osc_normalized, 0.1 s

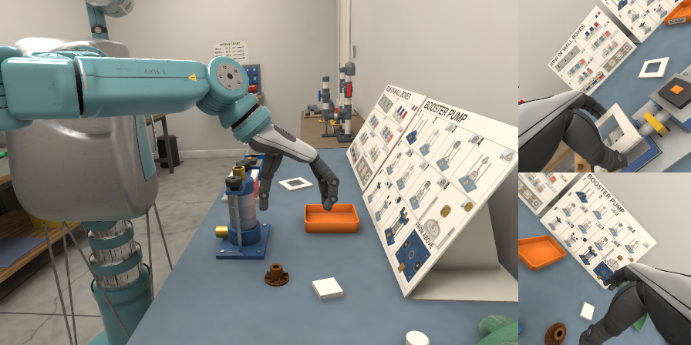R 420 -472 154, 0 0 -100, 97 -25 0, 89, tips 15 -5 124, 21 99 125, 4 99 125. L 498 217 117, 3 5 -100, -95 30 -1, 78, tips 15 -1 124, 21 -94 126, 4 -94 125. Base. Camera 263 -971 382, 19 93 -31, 97 -22 -7

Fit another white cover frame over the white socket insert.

[0.000, 0.000, 0.000, 0.000, 0.000, 0.000, -0.86, 0.000, 0.000, 0.000, 0.000, 0.000, 0.000, 0.000, 0.000, 0.000, 0.000, 0.005, -0.038, -0.001, -0.005, -0.022, -0.32, 0.000, 0.000, 0.000, 0.000, 0.000, 0.000, 0.000, 0.000, 0.000, 0.000, 0.000, 0.000]
